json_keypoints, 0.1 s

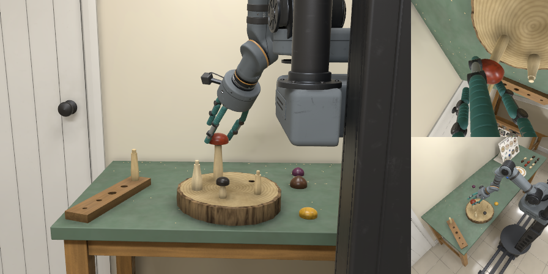R 538 322 1008, 53 36 -77, -64 -43 -64, 66. Base. Camera -705 279 1274, 97 6 -22, 6 -100 0
{"arm": {"points": [474.5, 278.3, 1100.3, 565.7, 340.1, 1036.1, 510.7, 303.4, 980.6]}, "base": [0.0, 0.0, 0.000]}

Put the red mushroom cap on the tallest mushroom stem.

{"arm": {"points": [474.4, 278.3, 1095.3, 553.0, 331.7, 1018.4, 523.3, 311.8, 988.4]}}
